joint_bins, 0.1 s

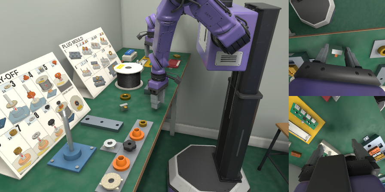R joints 108 72 64 133 -62 -96 -132, 376 -245 104, 0 0 -100, -65 76 0, 94. L joints 137 24 19 136 -72 -35 57, 337 192 28, 0 0 -100, 50 87 0, 52. Torso joints 730. Base. Camera 340 1093 553, 6 -88 -48, -100 -6 -1

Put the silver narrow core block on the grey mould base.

128 128 128 128 128 128 128 255 128 127 129 128 129 127 128 142 128 128 128 128
